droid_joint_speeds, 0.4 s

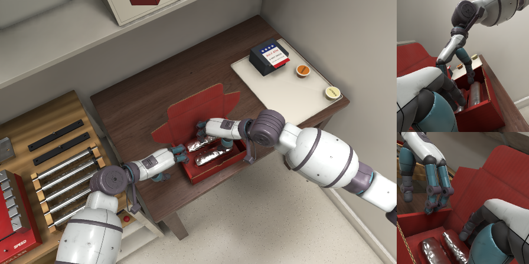R joints 20 32 -24 107 38 -51 -1, 633 -140 836, 16 17 -97, 84 49 22, 49, tips 21 24 153, 30 92 154, 6 96 154. L joints 42 34 -49 89 94 -52 -61, 620 16 837, 4 -36 -93, -14 92 -36, 62, tips 21 -17 153, 30 -99 155, 6 -100 154. Torso joints 557. Base. Camera 263 86 1754, 42 -20 -89, -51 -86 -5

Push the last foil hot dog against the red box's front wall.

[0.22, 0.20, -0.24, -0.25, 1.02, 0.29, -0.97, 0.60, 0.000, 0.000, 0.000, 0.000, 0.001, 0.000, 0.000, -0.010, 0.000, 0.00, 0.00, 0.00, 0.00, 0.00, 0.00, 0.00, 0.47, 0.000, 0.000, 0.000, 0.000, 0.000, 0.000, 0.000, 0.000, 0.000, 0.000, 0.000, 0.000, 0.000]
